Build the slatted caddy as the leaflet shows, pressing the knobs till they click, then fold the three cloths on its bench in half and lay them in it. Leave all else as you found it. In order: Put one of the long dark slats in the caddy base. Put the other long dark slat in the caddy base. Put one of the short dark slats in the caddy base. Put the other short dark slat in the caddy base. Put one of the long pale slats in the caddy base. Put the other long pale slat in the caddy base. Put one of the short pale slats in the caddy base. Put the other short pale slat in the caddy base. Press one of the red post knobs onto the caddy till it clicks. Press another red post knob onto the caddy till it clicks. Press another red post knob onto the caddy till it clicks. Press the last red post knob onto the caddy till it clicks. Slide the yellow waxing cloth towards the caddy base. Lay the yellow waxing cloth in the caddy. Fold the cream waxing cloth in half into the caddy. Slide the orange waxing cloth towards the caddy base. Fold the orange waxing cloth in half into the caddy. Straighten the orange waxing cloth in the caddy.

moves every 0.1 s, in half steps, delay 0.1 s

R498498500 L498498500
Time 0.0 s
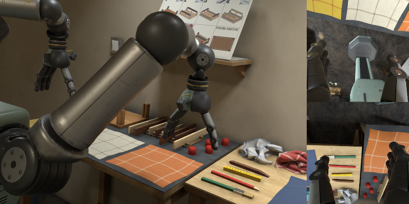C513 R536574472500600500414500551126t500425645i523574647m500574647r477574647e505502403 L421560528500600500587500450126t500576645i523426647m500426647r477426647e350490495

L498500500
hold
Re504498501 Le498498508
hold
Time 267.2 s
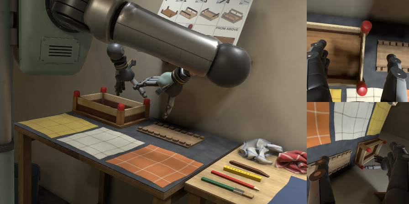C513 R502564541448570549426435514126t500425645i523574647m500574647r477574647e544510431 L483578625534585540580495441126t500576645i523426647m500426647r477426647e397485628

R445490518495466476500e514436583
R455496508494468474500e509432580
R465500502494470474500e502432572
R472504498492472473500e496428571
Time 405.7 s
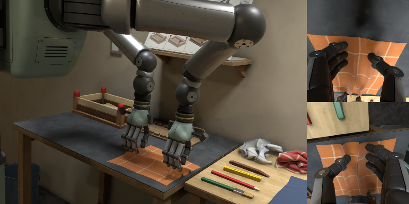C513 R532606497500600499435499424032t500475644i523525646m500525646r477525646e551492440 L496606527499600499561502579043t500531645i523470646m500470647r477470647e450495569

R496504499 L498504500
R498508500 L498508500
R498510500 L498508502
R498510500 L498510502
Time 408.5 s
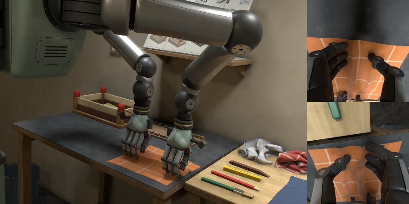C513 R532612496499600498435498424030t500475644i523524646m500524646r477524646e551495441 L497611528499600499561502579043t500531645i523470646m500470647r477470647e450498568

R500502502 L498502500500500500500t500502501
Rt500501500i500498500m500498500r500498500 Lt500499500i500501500m500502500r500502500
Rt500503500i500497500r500497500 L496504499t500495500i500505500m500505500r500505500
Rm500497500
L496502499i500505500m500505500r500505500
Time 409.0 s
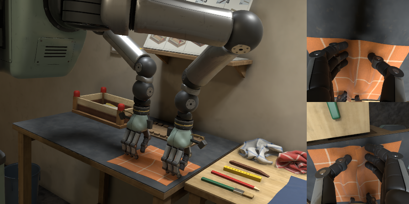C513 R532612496499600498435498424027t500478644i523523646m500523646r477523647e551495441 L497611527499600499561501579040t500531645i523473647m500473647r477471647e450498568

R500502502t500503499i500496499m500497499r500496499 Lt500499500i500505500m500505500r500505500
Rm500496499 Li500505500m500505500r500505500
Li500505500m500505500r500506500
Ri500497500 L498504500i500505500m500505500
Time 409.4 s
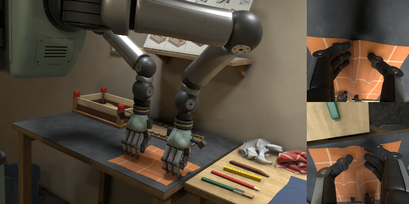C513 R532612496499600498435498424022t500480643i523521646m500520646r477521646e551495441 L496611527499600499561501579034t500531645i523478647m500479647r477475647e450498568

L498504500i500505500m500505500r500506500
R500500502500500498500 Li500505500m500505500r500502499
Rt500501500 Li500505500m500505500
R500502502r500498500 L498502502i500505500m500505500
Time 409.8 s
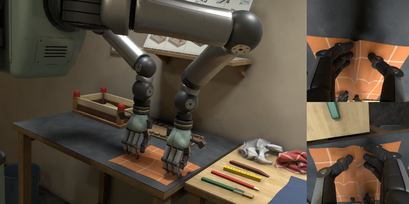C513 R532612496499600498435498424021t500481643i523521646m500519646r477520646e551495442 L496611527499600499561501579029t500531645i523482647m500484647r477476647e450498568

L498502500i500506500m500505500
Rt500501500i500497500 Li500506500m500505500
Li500506500m500506500
Rr500498500 Li500506500m500506500
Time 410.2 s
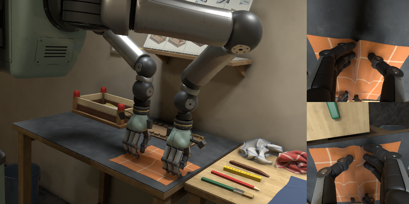C513 R532612496499600498435498424020t500481643i523521646m500519646r477519646e551495442 L496611527499600499561501579025t500531645i523488647m500489647r477477646e450498568

R502502502t500501500m500498500 L498504502i500506500m500506500
Li500506500m500506500
Li500506500m500505500
Rt500502500 L498502502i500506500m500505500
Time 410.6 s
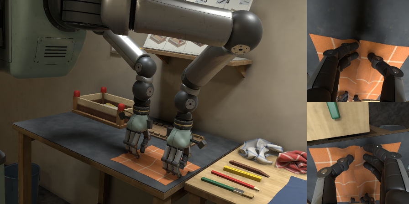C513 R532612496499600498435498424019t500482643i523521646m500519646r477519646e551495442 L496611527499600499561501579018t500531645i523493647m500495647r477477646e450498568

Ri500497500r500497500 Li500506500m500505500
Lt500497499i500502499m500501499r500501500
Ri500496500m500498500 Lt500493499i500503498m500502499r500503500
Rt500501500 Li500503498
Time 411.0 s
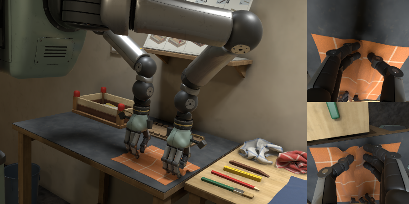C513 R532612496499600498435498424017t500483643i523520646m500518646r477519646e551495442 L496611527499600499561501579013t500529645i523496647m500499646r477478646e450498568

Rm500498500 L498504502t500494499m500502499
Rr500497500 Lt500494499i500503499r500502500
R502502502i500495499r500497499 Lm500502499
R500500502t500502499m500497499
R500502502 L497502497m500502500r500502500
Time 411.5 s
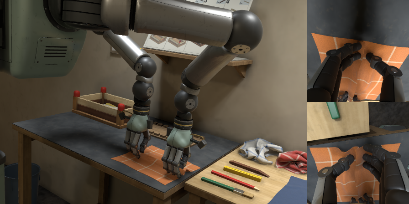C513 R532612496499600498435498424016t500483643i523519646m500518646r477517646e551495442 L497611527499600499561501579009t500527645i523499646m500500646r477480646e450498568

Rt500502500 L495502497
R498500500r500499500 Lt500496499i500501500
L495504497t500496499i500502500r500502500
R498502500 Lm500501500
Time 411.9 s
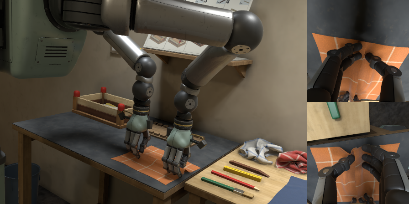C513 R532612496500600498435498424014t500484643i523517646m500516646r477515645e551495442 L496611527499600499561501579006t500525644i523500645m500502646r477481646e450498568

Ri500498500r500499500 L495502497t500496499
R498502500
R497502497 Lt500496499r500501500
Rm500498500 L495504497
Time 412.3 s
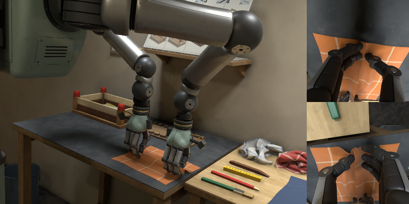C513 R532612496500600498435498424014t500484644i523516646m500516645r477515646e551495441 L496611527499600499561501579004t500524644i523501645m500502646r477482646e450498568

Rt500502499i500498500r500499500
L495502497
R497502497 L495502497
L495504497
hold
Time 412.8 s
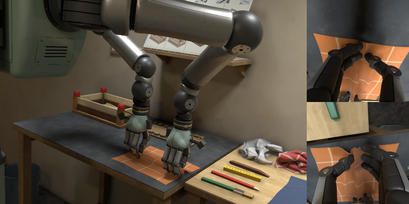C513 R531612496500600498435498424012t500485643i523515646m500514645r477514645e551495441 L496611527499600499561501579004t500524644i523502645m500503646r477483646e450498568

R497504497 L493502494
hold
R497502497
L495504497
R497502497
L493504494
R495502497 L493502494
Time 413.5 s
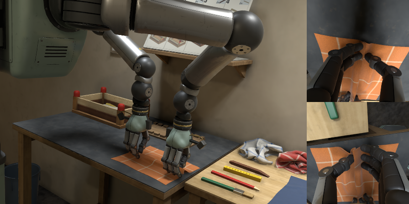C513 R531612496500600498435499424011t500485643i523514645m500514645r477513645e551495441 L496611526499600499561501579004t500524644i523502645m500503646r477484646e450498568

hold
R497502497
Rt500502500 L495504497
R497504497
hold
R497502497r500500501
hold
